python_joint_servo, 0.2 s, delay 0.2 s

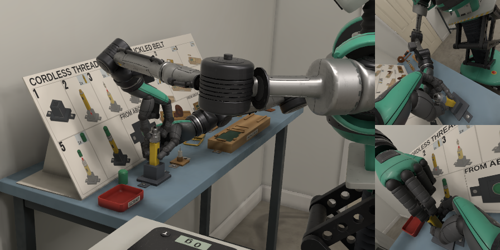R joints 55 28 -70 101 -159 29 -70, 524 132 65, 2 90 -43, 100 -3 -1, 14, tips 15 32 124, 23 62 125, 6 61 125, -10 43 56, -22 42 51. L joints 100 37 -92 70 129 -89 -89, 523 136 122, 0 0 -100, 53 85 0, 27, tips 15 -26 124, 23 -68 125, 6 -68 125, -10 -40 66, -21 -39 59. Torso joints 239. Camera 92 1262 530, 28 -91 -31, -95 -31 3
right.servo_j([0.968, 0.493, -1.228, 1.765, -2.776, 0.511, -1.226])
right.gripper.move(0.014)
right.move_thumb(0.015, 0.032, 0.124)
right.move_index(0.023, 0.062, 0.125)
right.move_middle(0.006, 0.061, 0.125)
right.move_ring(-0.010, 0.043, 0.056)
right.move_little(-0.022, 0.042, 0.051)
left.servo_j([1.737, 0.637, -1.598, 1.215, 2.243, -1.561, -1.553])
left.gripper.move(0.027)
left.move_thumb(0.015, -0.026, 0.124)
left.move_index(0.023, -0.068, 0.125)
left.move_middle(0.006, -0.068, 0.125)
left.move_ring(-0.010, -0.040, 0.066)
left.move_little(-0.021, -0.039, 0.059)
torso.move(0.239)

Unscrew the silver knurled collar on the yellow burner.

right.servo_j([0.968, 0.493, -1.231, 1.763, -2.776, 0.510, -1.229])
right.gripper.move(0.000)
right.move_thumb(0.013, 0.057, 0.114)
right.move_index(0.021, 0.047, 0.119)
right.move_middle(0.005, 0.048, 0.119)
right.move_ring(-0.010, 0.044, 0.055)
left.servo_j([1.735, 0.739, -1.593, 1.351, 2.217, -1.396, -1.325])
left.gripper.move(0.021)
left.move_thumb(0.015, -0.035, 0.122)
left.move_index(0.023, -0.064, 0.124)
left.move_middle(0.006, -0.063, 0.124)
left.move_ring(-0.010, -0.041, 0.065)
left.move_little(-0.021, -0.040, 0.060)
